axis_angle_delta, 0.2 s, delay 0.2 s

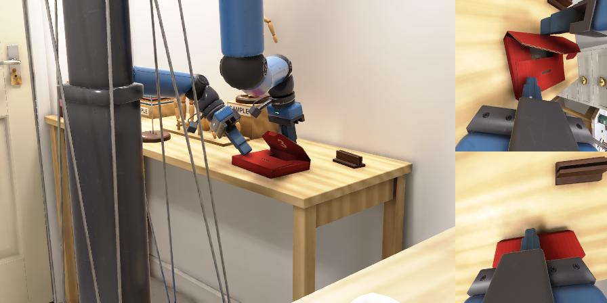R 449 -133 46, 21 -8 -97, -35 -94 0, 0. L 367 -36 41, 5 -68 -73, -58 -61 53, 0. Base. Camera -1030 -946 470, 80 55 -25, 57 -82 -2

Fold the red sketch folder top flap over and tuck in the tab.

right position: -2.7 1.0 0.5; rotation: -0.35 -0.94 -0.03 12.4
left position: 0.0 0.0 -0.7; rotation: 0.85 -0.50 0.19 0.6
base: 0.0 0.0 0.0
